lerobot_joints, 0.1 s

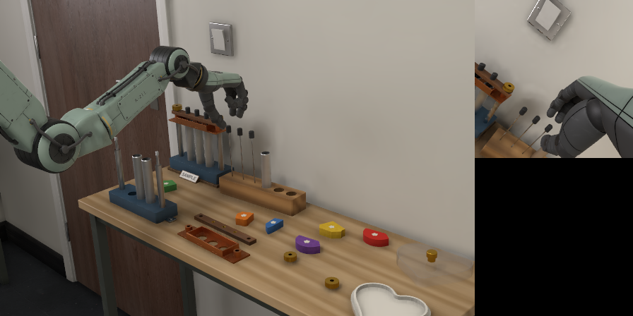R joints -13 27 84 -2 -55 2, 801 179 240, 32 5 -95, 93 19 32, 33, tips 19 30 149, 30 82 150, 8 83 150, -13 48 79. Torso joints 759. Base. Camera -97 -1155 749, 53 77 -36, 81 -58 -5
{"j1.pos": -13.0, "j2.pos": 27.4, "j3.pos": 83.8, "j4.pos": -2.1, "j5.pos": -55.5, "j6.pos": 1.8, "grip.pos": 29, "thumb_x.pos": 19.4, "thumb_y.pos": 30.0, "thumb_z.pos": 148.8, "index_x.pos": 30.4, "index_y.pos": 82.2, "index_z.pos": 150.2, "middle_x.pos": 7.6, "middle_y.pos": 82.8, "middle_z.pos": 150.2, "ring_x.pos": -13.4, "ring_y.pos": 48.3, "ring_z.pos": 79.3, "t1.pos": 759.0, "forward.pos": 0.0, "left.pos": 0.0, "turn_left.pos": 0.0}

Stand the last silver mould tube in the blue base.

{"j1.pos": -9.8, "j2.pos": 34.7, "j3.pos": 72.6, "j4.pos": 1.6, "j5.pos": -58.0, "j6.pos": -2.4, "grip.pos": 29, "thumb_x.pos": 19.5, "thumb_y.pos": 30.1, "thumb_z.pos": 148.8, "index_x.pos": 30.3, "index_y.pos": 82.1, "index_z.pos": 150.2, "middle_x.pos": 7.6, "middle_y.pos": 83.0, "middle_z.pos": 150.3, "ring_x.pos": -13.4, "ring_y.pos": 48.3, "ring_z.pos": 79.3, "t1.pos": 759.0, "forward.pos": -0.1, "left.pos": 0.0, "turn_left.pos": 0.0}
